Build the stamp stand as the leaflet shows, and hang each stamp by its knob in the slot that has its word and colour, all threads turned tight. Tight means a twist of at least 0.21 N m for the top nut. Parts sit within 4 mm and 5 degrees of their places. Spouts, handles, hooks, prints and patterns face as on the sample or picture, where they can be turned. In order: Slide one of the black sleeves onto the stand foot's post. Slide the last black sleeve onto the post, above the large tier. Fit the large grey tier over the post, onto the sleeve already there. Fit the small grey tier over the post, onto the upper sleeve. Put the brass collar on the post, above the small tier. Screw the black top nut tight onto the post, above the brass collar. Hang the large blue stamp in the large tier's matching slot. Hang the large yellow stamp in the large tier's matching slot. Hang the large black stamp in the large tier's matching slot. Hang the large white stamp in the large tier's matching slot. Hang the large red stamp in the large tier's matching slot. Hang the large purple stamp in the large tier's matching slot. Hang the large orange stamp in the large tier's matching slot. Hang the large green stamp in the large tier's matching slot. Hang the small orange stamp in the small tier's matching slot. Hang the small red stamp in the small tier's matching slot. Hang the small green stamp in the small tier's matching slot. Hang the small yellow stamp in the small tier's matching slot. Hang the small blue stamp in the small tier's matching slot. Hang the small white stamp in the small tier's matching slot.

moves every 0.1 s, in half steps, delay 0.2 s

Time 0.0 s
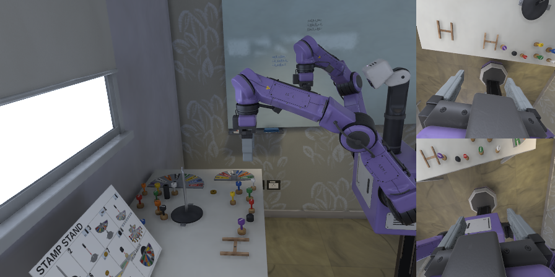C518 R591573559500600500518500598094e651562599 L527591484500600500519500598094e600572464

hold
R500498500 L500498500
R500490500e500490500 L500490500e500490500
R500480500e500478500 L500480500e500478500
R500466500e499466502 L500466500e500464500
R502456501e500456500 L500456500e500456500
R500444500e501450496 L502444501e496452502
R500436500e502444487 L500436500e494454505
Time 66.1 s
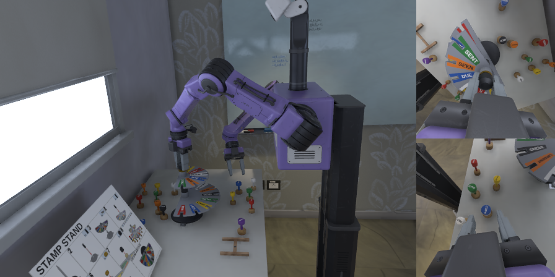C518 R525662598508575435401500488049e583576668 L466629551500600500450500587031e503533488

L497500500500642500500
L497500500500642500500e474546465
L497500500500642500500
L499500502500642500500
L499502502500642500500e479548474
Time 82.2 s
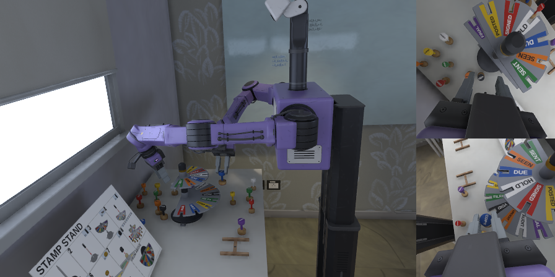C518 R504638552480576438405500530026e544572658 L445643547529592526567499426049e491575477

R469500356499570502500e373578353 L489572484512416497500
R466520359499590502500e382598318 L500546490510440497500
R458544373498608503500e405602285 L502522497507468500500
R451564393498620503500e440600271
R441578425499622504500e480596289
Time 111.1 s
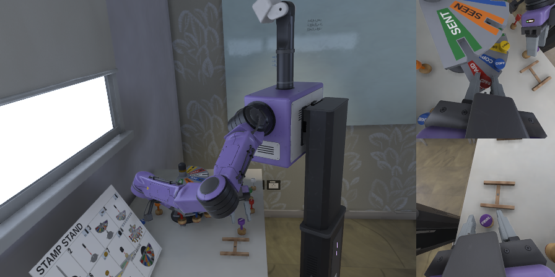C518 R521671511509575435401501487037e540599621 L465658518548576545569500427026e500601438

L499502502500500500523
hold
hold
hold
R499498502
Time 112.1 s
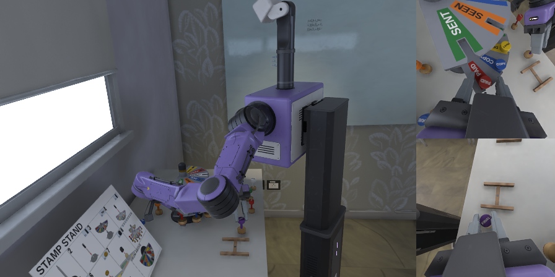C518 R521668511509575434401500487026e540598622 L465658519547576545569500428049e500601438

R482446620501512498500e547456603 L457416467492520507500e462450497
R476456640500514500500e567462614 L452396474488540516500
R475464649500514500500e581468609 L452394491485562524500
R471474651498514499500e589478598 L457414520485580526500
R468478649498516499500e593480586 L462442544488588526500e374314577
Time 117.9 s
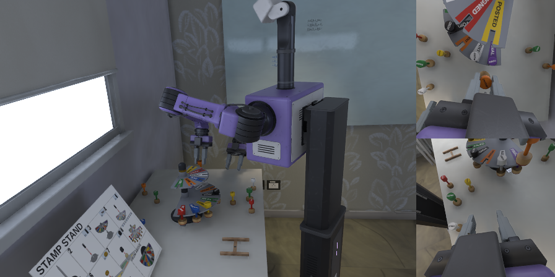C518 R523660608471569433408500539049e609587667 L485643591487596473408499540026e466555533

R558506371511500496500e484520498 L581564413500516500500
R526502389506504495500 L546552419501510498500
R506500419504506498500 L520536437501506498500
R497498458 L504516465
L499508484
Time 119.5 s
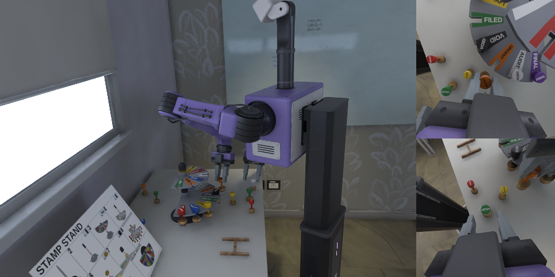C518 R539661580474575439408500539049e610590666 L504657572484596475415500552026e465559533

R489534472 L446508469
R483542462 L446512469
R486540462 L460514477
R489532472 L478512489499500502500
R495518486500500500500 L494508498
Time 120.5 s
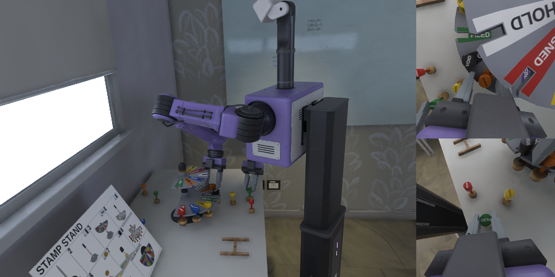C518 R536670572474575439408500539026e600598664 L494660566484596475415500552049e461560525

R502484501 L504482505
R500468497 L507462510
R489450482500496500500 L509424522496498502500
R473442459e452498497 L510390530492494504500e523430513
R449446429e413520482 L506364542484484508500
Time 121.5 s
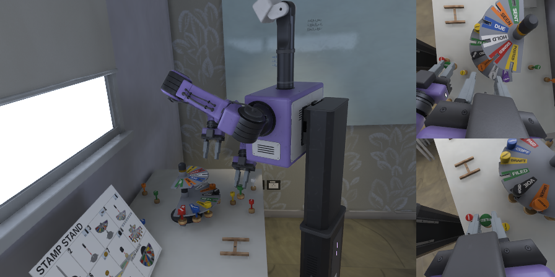C518 R522658554473576441409501542026e582601660 L494627576484588455406501534043e470541532

R437488417499562502500e450584397 L467434550450388497500e552534577
R456490439499552502500 L465454546460380493500e516556552
R475494466500532503500 L462478544473376489500e480562520
L461496545483374490500
L458514546492372491500
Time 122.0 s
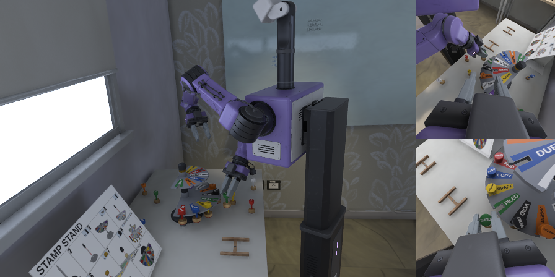C518 R507655536452576455432501574026e566618639 L488609587534562430410500456043e486540550

R502502501500502500500 L452526547495370496500
L442540546499368502500e450482434
L431552548501368508500
R501500498 L418570546500370517500
L405582543495370524500e492454454
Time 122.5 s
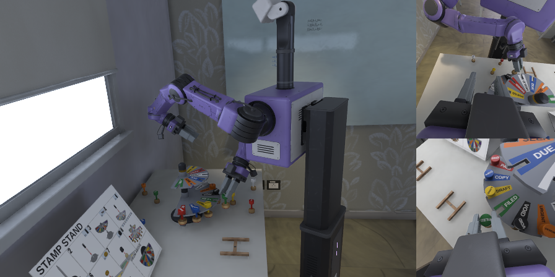C518 R506655535450575458436500577026e565620636 L476614598582557495494499400043e474544539

L389598537489372527500e503462472
L377608527484372528500
L364614514478376526500
L357616500474380521500
L351610488476386512500e494534521
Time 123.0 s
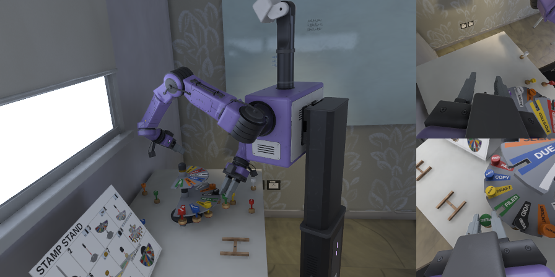C518 R506655535450575458436500576026e565620636 L453634606544572554578499438043e473538533

L351604478481390508500e489548522
L353592472486396505500e485556519
L361582465490404503500e483560512
L387562467495424504500e484554508
L419542471498446503500e488540503
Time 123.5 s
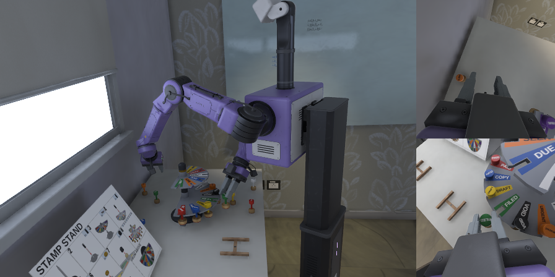C518 R506655535450575458436500576026e565620636 L422655602493581559599499513043e470548537

L455522483500468503500
hold
L495504496
hold
hold
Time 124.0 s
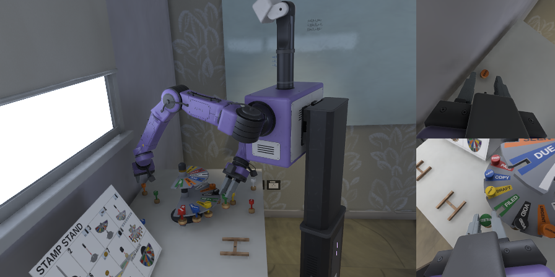C518 R506655535450575458436500576026e565620636 L411661599478581555593500538043e469553537

hold
hold
R480502507 L497518510497500500500
R459506514 L491538521
R441512521 L487554530
R444514520 L486554532
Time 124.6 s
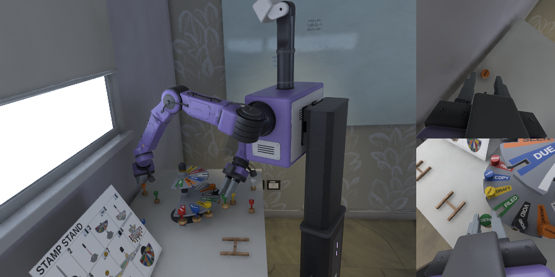C518 R504656536450575458436500576026e564619636 L411664600478581554593500538043e469556539

R459514514 L490536523
R480512507 L497516510500500500460
L500500503502500501460
R500504500500500500500 L503498500502500501469
hold
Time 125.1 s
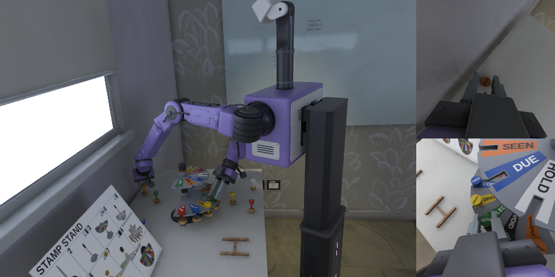C518 R495658538450575458435500576026e562617636 L409671604478582553593500538021e470566542

R499502502500500500523 L498500499500500500500
hold
R502500501500500500500
hold
L502496501
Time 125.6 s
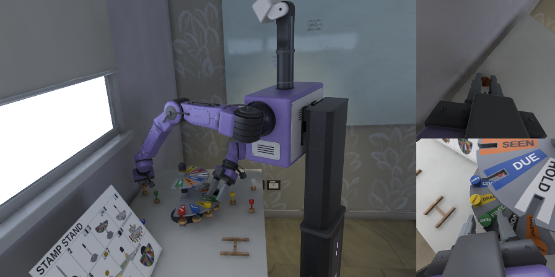C518 R495659539450575458435500576049e562617636 L409671604478581554593500538020e469566542

L502484501
R500498500 L504468501500502500500
R506488505e508502506 L524444495500512500500
R518476513500496500500 L550424490498526499500
R537462523501482498500 L585408481498546499500e515390474
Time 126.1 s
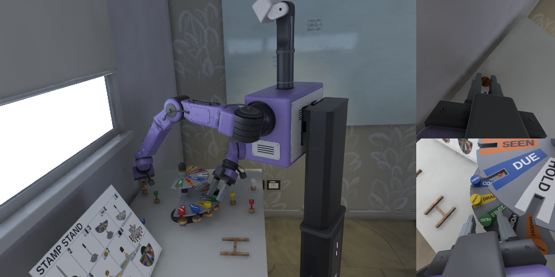C518 R496658539450575457435500576049e562617636 L410666604478581554593501536020e470561541

R560452530502460497500 L609400475498560499500e521384469
R585458534506430495500e513422575 L626400470500572497500e528388463
R603474533509406494494e511414571 L633400468500578497500e535396464
R614504529511390496500e510432553 L633402463500584497500e541408466
R615528527510386497500e507458530 L631400459500590497500e544416468
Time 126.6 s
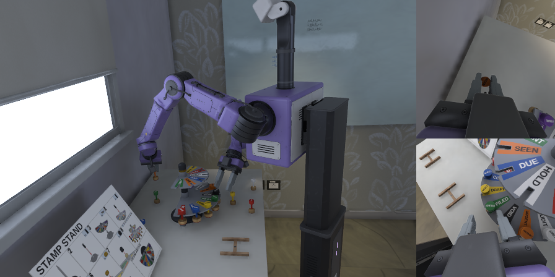C518 R507651544464577448417500556045e565610646 L429648600499582558600501500020e472541536

R605548527505390496500e507488510 L626396450500598497500e545428471
R590554530501398498500e501504498 L620394438498606496500e543436470
R565548530500420497500e499510494 L610402418498612496500e538444466
R545534524498444499500 L604416396498614496500e535452464
R525518514501470498500 L599440377500606497500e535454461
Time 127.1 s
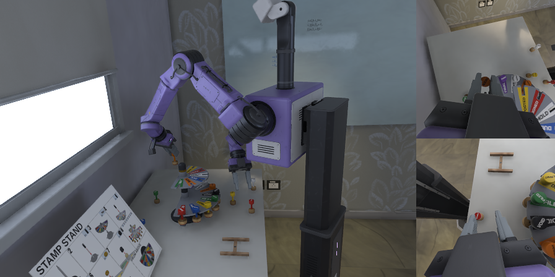C518 R529658551511581442402500480043e567601653 L456625589537582544576501435020e482523529

R511508506 L596462364500594497500e539456459
L595482359497578498500e541456459
L593496357497570498500e543460460
R500500500500500500500 L590508358497566498500e542464464
L583518357498566499500e540470470
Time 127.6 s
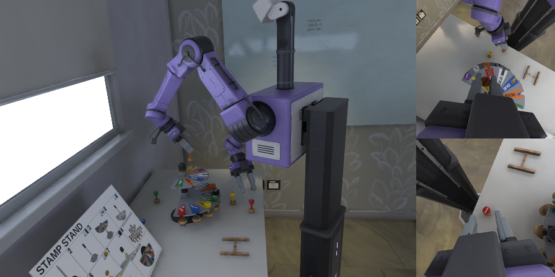C518 R533661553523581446407500462043e567602652 L477615562557581509516500401020e491512520

L567530355498570499500e529480482
L548544361498574499500e515492496
L512556381498576499500e479512504
L479564411498574499500e448528499
L459556449498558499500e432536491
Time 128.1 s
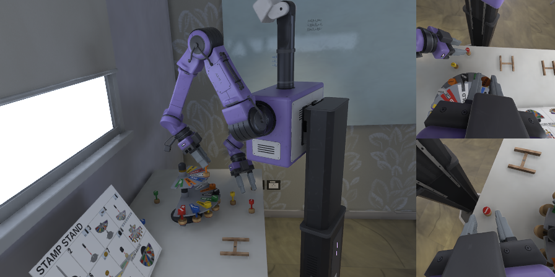C518 R534661553523581445407500462043e567602652 L492621532555581479465500406020e498506514

L457544475500542500500e438536488
L470526490499522502500e462522494
hold
L498502499
hold
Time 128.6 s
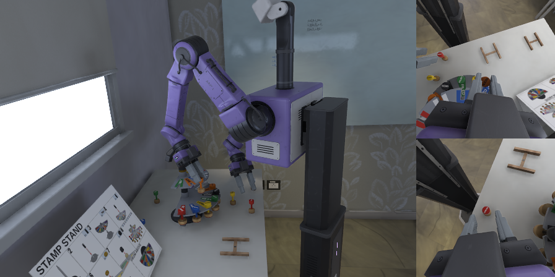C518 R533661553523581446407500462043e567602652 L485631522545580461435499424020e486513512

hold
hold
hold
L500500500
hold
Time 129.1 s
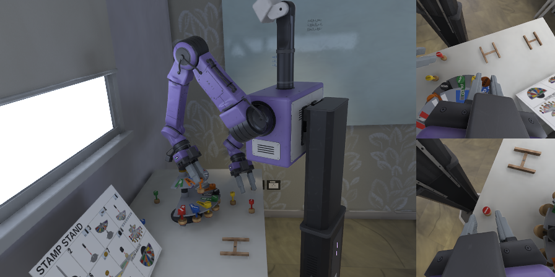C518 R533661553523581445407500462043e567602652 L485631522544581461435499424020e486513512

hold
L481500495
L465502493e481512485
L462506501e473516482
L473508512e473518489
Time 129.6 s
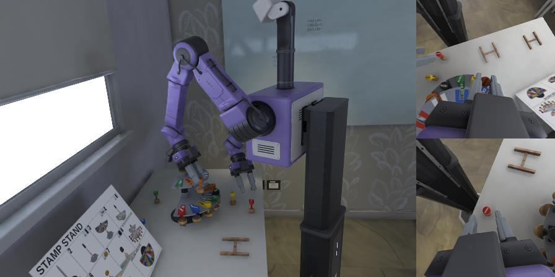C518 R533661553523581445407500462043e567602652 L484631522544581461435499424020e486513512

L481510525
L483512532
L485512534
L487512530
L490510520
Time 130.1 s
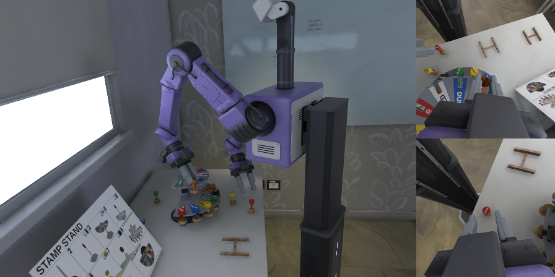C518 R533661553523581446407500462043e567602652 L478633526544580460435499424020e481517512

L494510511
L498506503
L500504500500500500519
hold
hold
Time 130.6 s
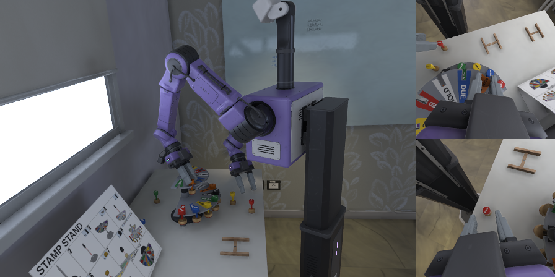C518 R533661553523581446407500462043e567602652 L476635530544581461435499424020e479520515

hold
L499498502
L492486507
L479470514503500502500
L452462517513500512500
L420464512525500527473
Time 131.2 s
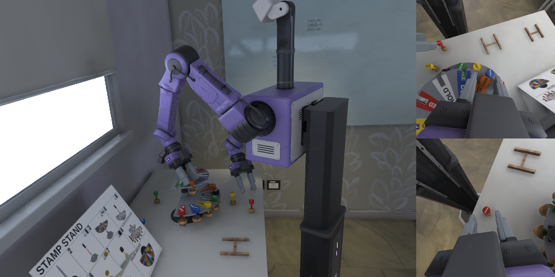C518 R533661553523581445407500462043e567602652 L476634530544580460435499424039e479520515

L384492497543496550500e518472403
L365518486556490568500e515480384
L380536482555490567500e510490397
L414534488543494553500e506498429
L455522496524498531500e502502464
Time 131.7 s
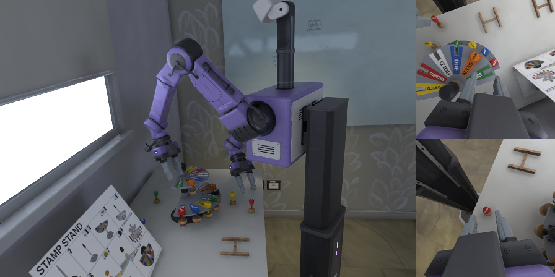C518 R533661553523581445407500462043e567602652 L458630531523595480437500423039e482515500

L483510502e501502486
Le501500498
hold
hold
hold
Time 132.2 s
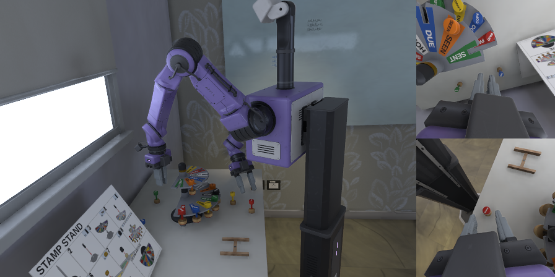C518 R533661553523581445407500462043e567602652 L447635530500600500439500421012e483514491

hold
hold
hold
L500500500
L503508500
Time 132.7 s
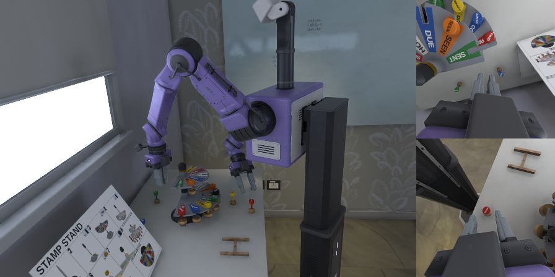C518 R533661553523581445407500462043e567602652 L447635530500600500439500421012e483514491

L507524498
L514532498
L522530497
L524518498
L524510498
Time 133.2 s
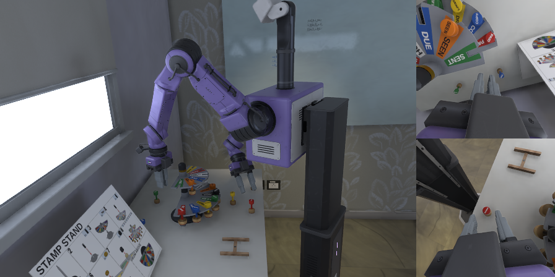C518 R533661553523581446407500462043e567602652 L448638529500600500439500421012e481515493

L518502499
L516500499
L511500498
hold
hold
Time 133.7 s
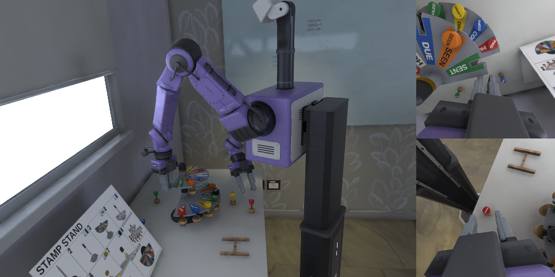C518 R533661553523581446407500462043e567602652 L452640529500600501439500421012e482515495

hold
R502500501
hold
hold
L507498500
L510498500
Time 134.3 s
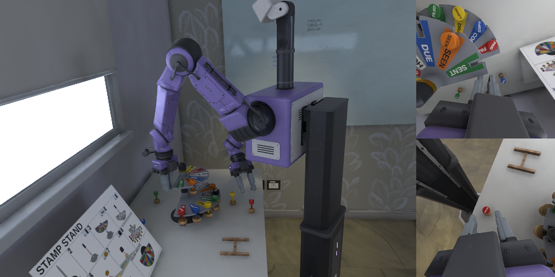C518 R533661553523581445407500462043e567602652 L452640529500600500439500421012e482514495

L514498501
L514498501
hold
hold
hold
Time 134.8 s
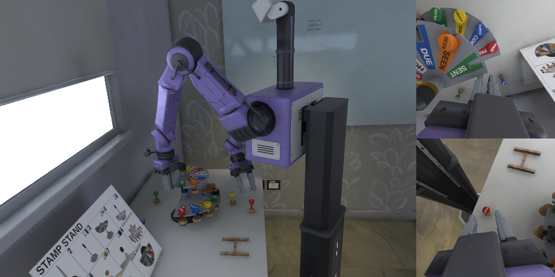C518 R533661553523581446407500462043e567602652 L454640529500600500439500421012e483514495

hold
hold
R505518486 L488490503
R509536474 L474480505498498499500
R513552462 L455470513498484496500
R512550464499500502500 L449470521494462491500
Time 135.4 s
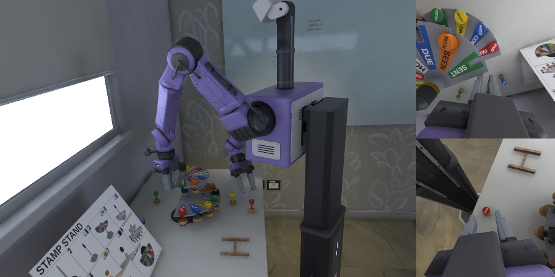C518 R534664551523581446408500462043e566604651 L453639529500600500439500421012e483514494

R508536476 L454482538492430481500
R503516490500500503460 L467500553489406474530
R501504498500500500460 L484522578493388467500
R500498500500500500462e503504500 L491540594499380464500
R500500500 L493558608507378465500
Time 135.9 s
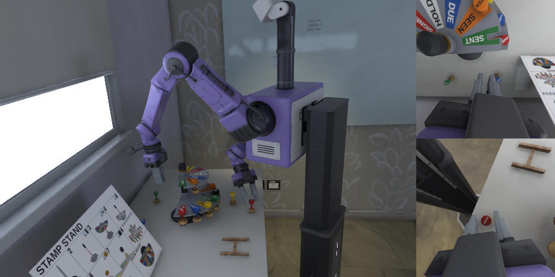C518 R536671546522581445408499462021e565608647 L444636538515599498487500401012e477519501

L487572613512378464500
L476578615520378467500e441590521
R500498500 L458580611525376471500
R502486501 L438574601530380477500
R499468502 L426566587530388483500
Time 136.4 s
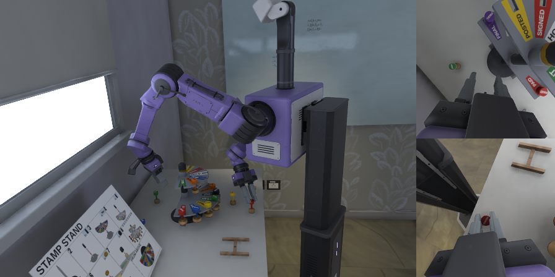C518 R536671546522581445408500462020e565608647 L442649560530592525564500423042e466533509

R484440511500502500500e492470514 L430548562527410491500
R464420521500504500500e488456519 L444530540520436497500
R437408537500508500500e487448520 L465512519512466501500
R417410550500510500500e484444518
R399416557500512500500e484448515 L496500502502496501500
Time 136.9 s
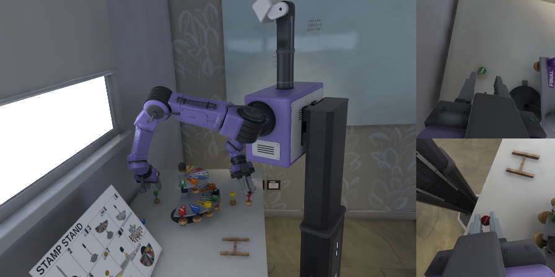C518 R532660549521581445407499463020e564604649 L428661576511581557599499483042e458550505

R391424561500514500500e481452508
R388428561500516500500e480456503
R388430561500516500500e478456499
R394432557500516500500e475460493
R401438551500514500500e473464489
